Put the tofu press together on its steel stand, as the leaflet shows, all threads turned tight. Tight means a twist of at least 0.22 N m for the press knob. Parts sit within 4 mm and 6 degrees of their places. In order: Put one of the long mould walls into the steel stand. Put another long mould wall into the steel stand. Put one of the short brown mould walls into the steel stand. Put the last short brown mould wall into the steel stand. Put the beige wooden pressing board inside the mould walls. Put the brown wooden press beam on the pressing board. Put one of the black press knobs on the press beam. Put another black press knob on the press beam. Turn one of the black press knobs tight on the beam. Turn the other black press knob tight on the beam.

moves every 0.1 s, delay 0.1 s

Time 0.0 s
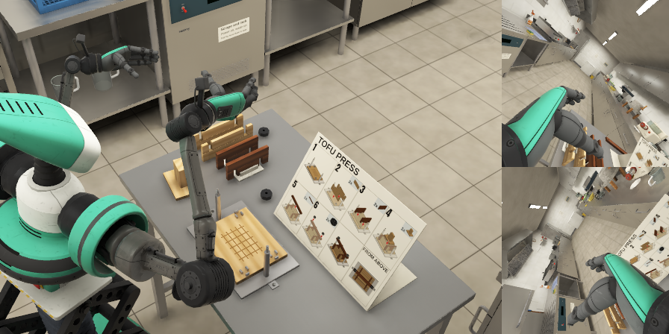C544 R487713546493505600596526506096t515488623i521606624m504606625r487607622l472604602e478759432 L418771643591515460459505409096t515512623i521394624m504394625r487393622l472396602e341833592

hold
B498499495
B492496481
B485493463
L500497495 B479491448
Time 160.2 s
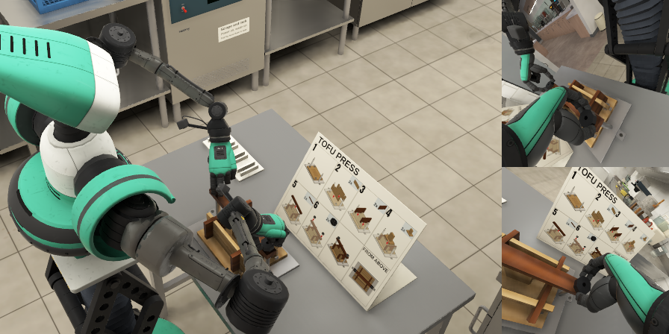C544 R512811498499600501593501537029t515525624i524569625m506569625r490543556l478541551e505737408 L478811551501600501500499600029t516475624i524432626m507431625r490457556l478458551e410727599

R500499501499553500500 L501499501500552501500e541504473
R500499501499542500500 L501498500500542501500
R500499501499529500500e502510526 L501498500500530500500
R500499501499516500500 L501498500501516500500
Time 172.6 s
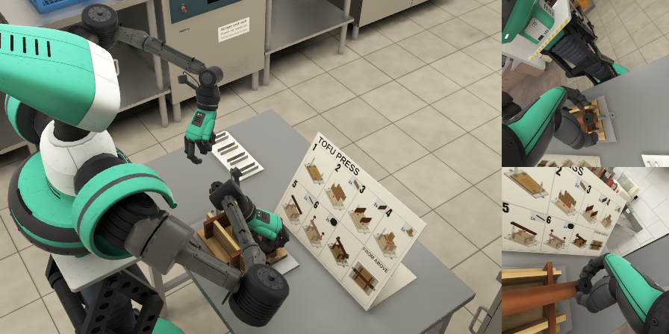C544 R512811499499600500600501496028t516526624i524567625m506571625r490543556l478542551e505749417 L469788564524597509556479580056t515489624i524418625m506417625r490460566l478460559e398714604

L500498500500500500500
hold
hold
L499500498
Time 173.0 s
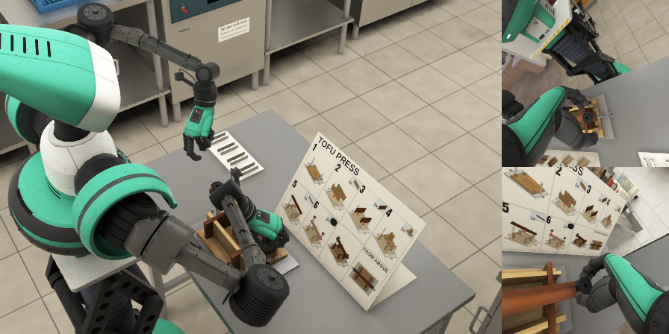C544 R512811499499600500600501496028t516525624i524567625m506571625r490543556l478542551e505749417 L468786566526596510553477582056t515489624i524418625m506417625r490460566l478461560e396713604

R500499497500502500500
R500499497500509500500
R500499497499517500500t507517495
R500500497499525500500
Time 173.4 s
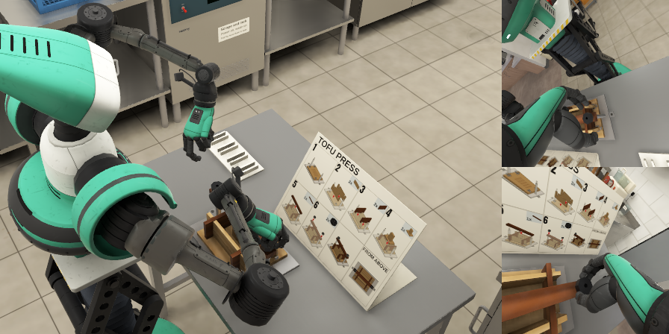C544 R512811499500600501599501489028t515525624i524566625m506571625r490543556l478542551e505749418 L468786566526596510553477581056t515489624i524418625m506417625r490460566l478461560e396714604

R500500496499529500500
R499500494499521501500
Rt500513497i499494499m499484495
hold
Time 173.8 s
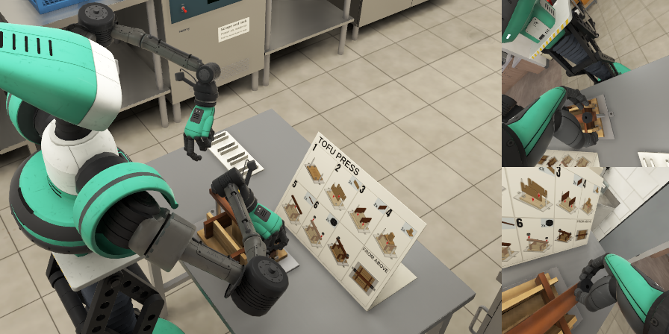C544 R513811500500600501591501459022t521530623i523563624m507572625r490543556l478542551e505755426 L468787566526596510553478582056t515489624i524418625m506417625r490460566l478461560e396714604

Rt499513497i499496499
R496500493t499510497i499497499m499488496
Rt500504499i499499500m499496499
R496500493498499501500t500500499i500501500m500501500
R496500493499496501500t500499500i500502500m500501500
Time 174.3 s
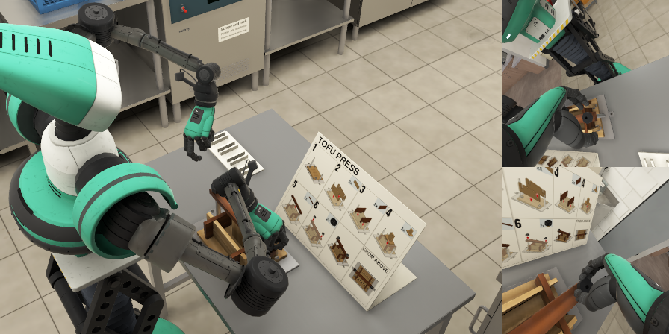C544 R513811500500600501591501459023t520529623i524563625m507571626r490543556l478542551e505755426 L468786566526596510553478582056t515489624i524418625m506417625r490460566l478461560e396714604

R497500493499493500500t500498500i500502500m500501500e502494493
R498500494499486500500t499498500i499502499m499501499e503490488
R498501495499478501500t498494500i499506499m499505499r500499501l500499501e501487481 Le500497500
R498501497499463501500t495491501i499509500m499504500r500500503e498480468
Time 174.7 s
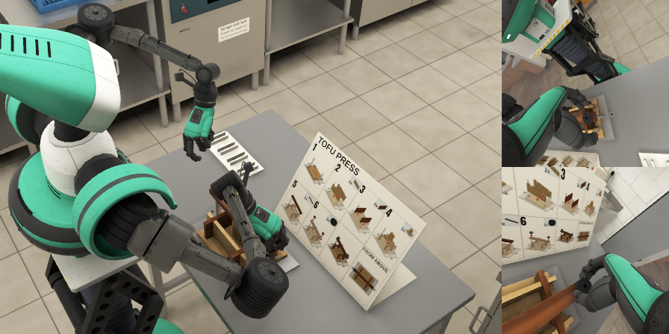C544 R512811499500600500595500470030t522525623i525567625m507573626r490543556l478542551e506752423 L468786565526596510553477581056t515489624i524418625m506417625r490460566l478461560e396714604

R499500498500450500500t493491501i499510500m500502500r500499505l501498505
R499500498500443500500t494494501i499506501r500497505l501499503
R498500498500444500500t497499500i500501500r500498506l501499506 L500500500
R498500499501455500500
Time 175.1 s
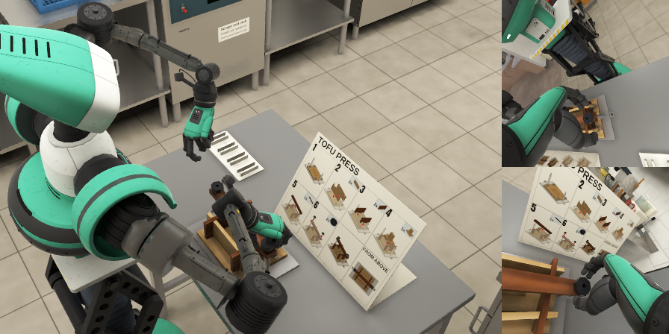C544 R512811498500600499594501533046t516516624i523578625m507577625r490542561l478540555e503743408 L468786565526596510553477581056t515489624i524418625m506417625r490460566l478461560e396713604

R499499500501469501500i500499500r500500502l500499504
R499499500501484501500r500500502
hold
hold
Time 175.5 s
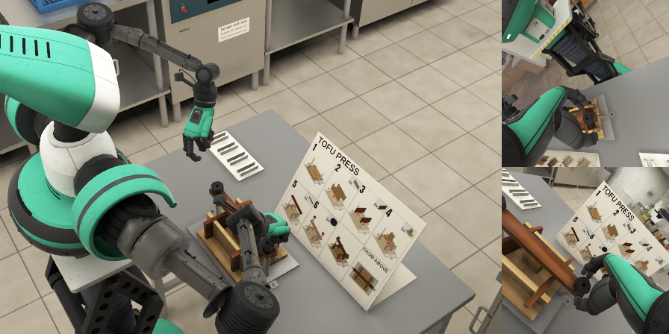C544 R512811498499600500569501573045t515517624i523577625m507577625r490540565l478539559e499736399 L468786565526596510553477581056t515489624i524418625m506417625r490460566l478461560e396713604

hold
hold
R500500500t500503500i500498500m500497500
R500500500500501500500t500505500i500496500m500495500
R500500500500502500500i500496500m500495500
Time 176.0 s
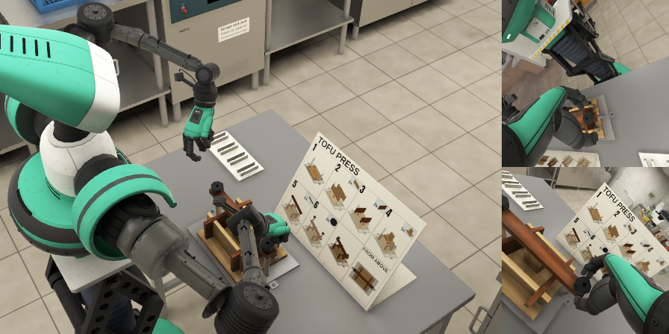C544 R512811498499600500569500573043t515518624i523576625m507575625r490540566l478539559e499736398 L468786565526596510553477581056t515489624i524418625m506417625r490460566l478461560e396713604

R500500500500503500500t500504500i500496500m500495500
R500500500500505500500t500504500i500496500m500495500
R500499500500507500500i500496500m500499500
R499500500499514500500t500504500i500496500
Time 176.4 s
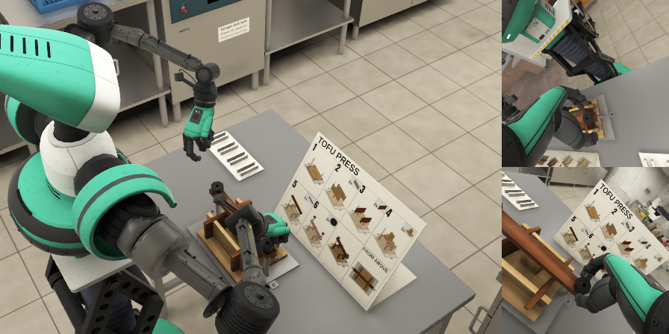C544 R512811498499600500573500569033t515523624i523571625m507571626r490540566l478539559e500737399 L468786565526596510553477581056t515489624i524418625m506417625r490460566l478461560e396713604

R499500500499522500500i500499500m499496499e508508514
R500500500500533500500t502510498i499496499m499491497r500500498l501501498
R500500500500540500500t503517495i499492498m499487496r500500497
R499499501500534500500t504519495i499491498l501501497
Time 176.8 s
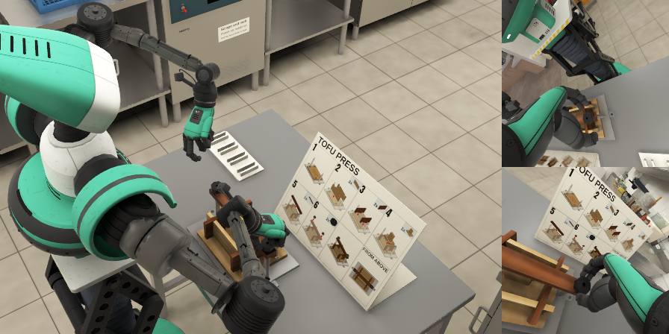C544 R512811498499600500593501536030t512525624i524570625m506569625r490540565l479539558e502740405 L468786565526596510553477581056t515489624i524418625m506417625r490460566l478461560e396713604

R500499502499522499500t507519495i499490498m500489497r500500497
R500499501499511500500t511519495r500500497l500500498
Rt514519495m499488496r500500497l500500498
Rt515520495r500500497l500500498
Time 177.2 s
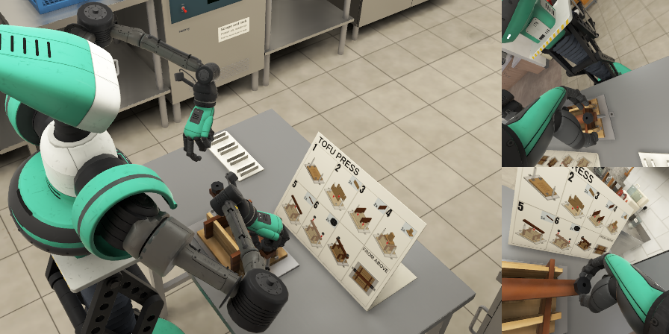C544 R512811498499600500600501510028t507526623i525568625m507569626r490540561l479540556e504747413 L468786566526596510553477581056t515489624i524418625m506417625r490460566l478461560e396713604

hold
Rt512515497i498494498m499491497l500500499
Rt504505499i499498499m500497499r500500501
R500498500t500499500i500501500m500501500l500500501
Rt500499500i500501500m500501500
R500497500t501498500i500502500m500502500
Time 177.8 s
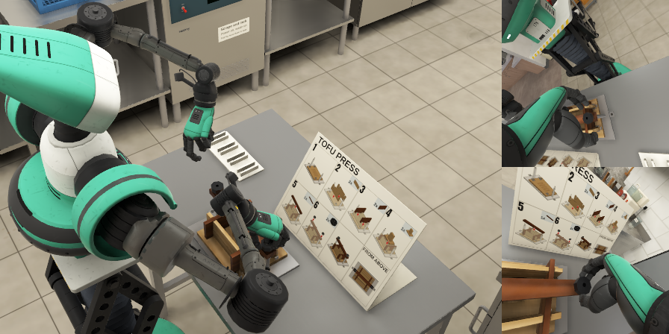C544 R512811498499600500600501510030t506525623i525569625m507570626r490540560l478540554e504747413 L468786565526596510553477581056t515489624i524418625m506417625r490460566l478461560e396713604

R500494500t501498500i500502500m500502500
R501490498t502495500i500506500m500505500r500500501l500500501
R506486494500498500500t505489500i499511500m500510499r500500502l501499502
R512483491500497500500t506490501m500509500l501499503
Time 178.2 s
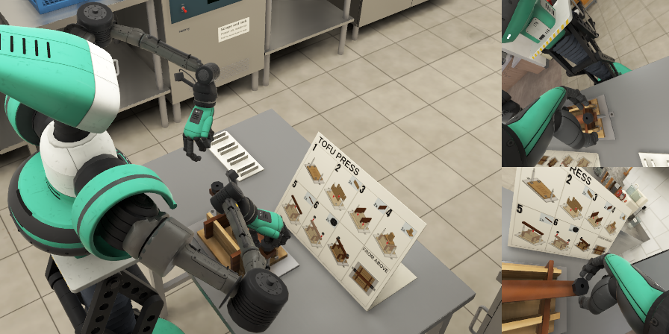C544 R512809498499600500600501509036t507521623i525572625m507573626r490540561l478540555e505746413 L468786565526596510553477581056t515489624i524418625m506417625r490460566l478461560e396713604

R519480486500495500500t505493501i499506500m500506500r500500502
R524479481500493500500t504497500r500500502l500500502
R529478477500491500500r500500502l500500502
R531479476500490500500r500500502
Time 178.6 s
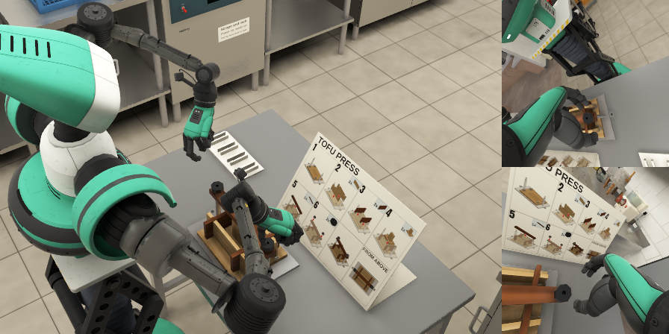C544 R520801492499600500599501516055t513511624i524582625m507582626r490540563l479539558e502738404 L468786565526596510553477581056t515489624i524418625m506417625r490460566l478461560e396713604

R530481477500491500500r500500502
R528483479500492500500
R523486483500493500500
R517489487500495499500
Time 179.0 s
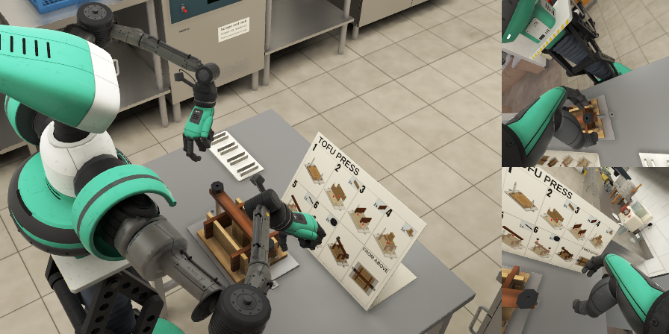C544 R532793483499600500595501530056t515511624i524582625m507582625r491540566l479539559e495728392 L468786565526596510553477581056t515489624i524418625m506417625r490460566l478461560e396713604

R509494492
hold
R500500500500500500500
hold
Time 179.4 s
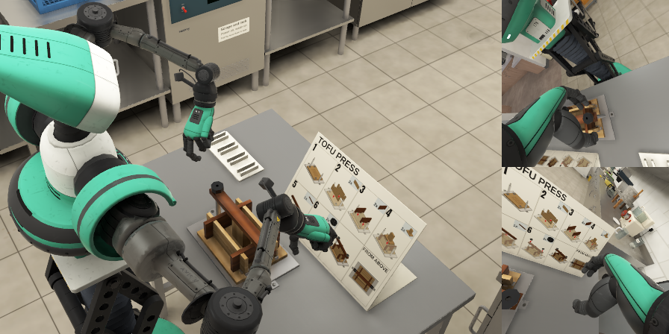C544 R537790479500600500594500534056t515511624i524582625m507582625r491540566l479539559e493726389 L468786565526596510553477581056t515489624i524418625m506417625r490460566l478461560e396713604

hold
R500500500
hold
hold
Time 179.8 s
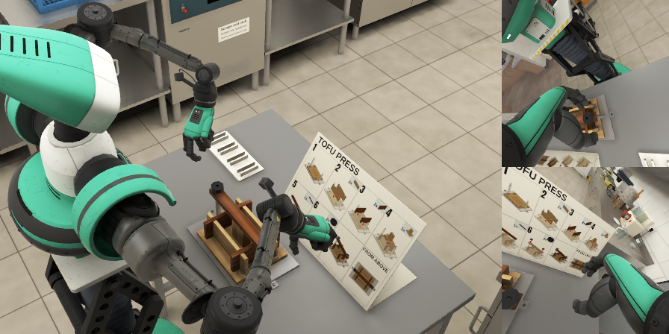C544 R537790479500600500594500534056t515511624i524582625m507582625r491540566l479539559e493726389 L468786565526596510553477581056t515489624i524418625m506417625r490460566l478461560e396713604

hold
hold
hold
hold
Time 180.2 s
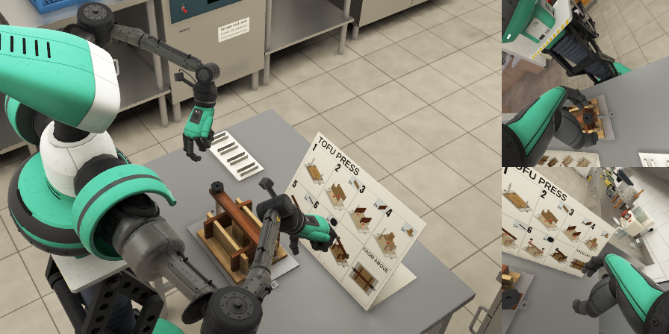C544 R537790479500600500594500534056t515511624i524582625m507582625r491540566l479539559e493726389 L468786565526596510553477581056t515489624i524418625m506417625r490460566l478461560e396713604

done
